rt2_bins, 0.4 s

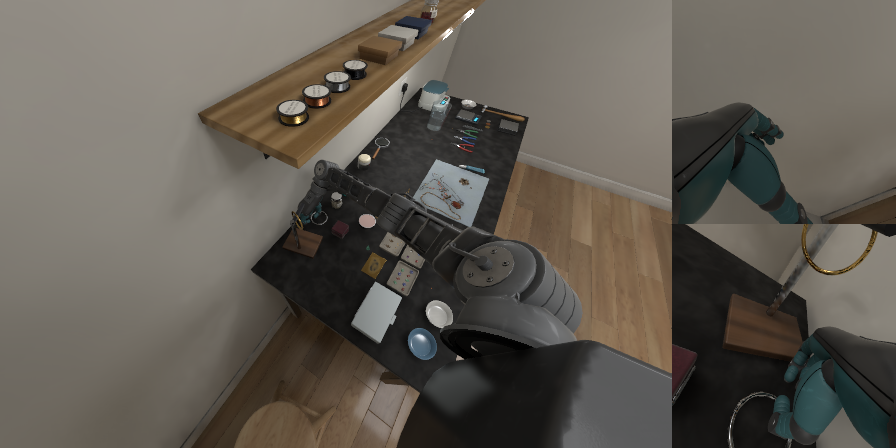R 535 -503 18, 1 -1 -100, 34 94 0, 10, tips 17 29 106, 18 65 107, 6 43 74, -10 41 66. L 554 319 265, 1 0 -100, -100 0 -1, 96, tips 15 12 123, 21 -106 124, 4 -106 125, -13 -107 122. Base. Head -63 55. Camera 193 -64 773, 26 -51 -82, -89 -46 0

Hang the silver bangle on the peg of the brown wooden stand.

0 128 129 120 128 128 127 230 128 128 128 128 128 128 128 128 128 128 128 128 128 128 128 128 128 128 0 128 128 128 128 128 128 128 128 128 128 128 128 128 128 128 128 128
